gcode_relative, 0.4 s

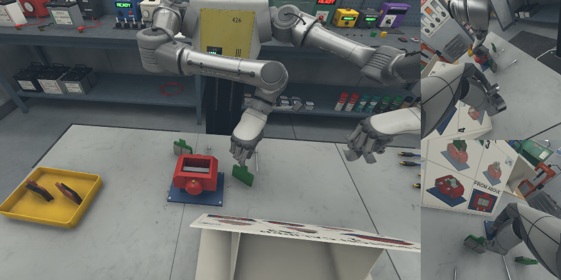R 637 118 992, 0 0 -100, 86 -51 0, 8, tips 16 33 134, 17 68 135, 7 47 80, -11 44 71. L 638 407 1071, 0 0 -100, -5 100 0, 2, tips 18 -38 122, 20 -64 124, 7 -48 68, -11 -46 60. Camera 1059 64 1463, -71 -9 -69, -14 99 1

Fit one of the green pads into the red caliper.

T1 G91 G1 X2.5 Y-0.5 Z-19.1 A0.0 B0.0 C-0.3 S8.6
T2 G91 G1 X0.1 Y-0.1 Z0.0 A0.0 B0.0 C0.0 S0.0
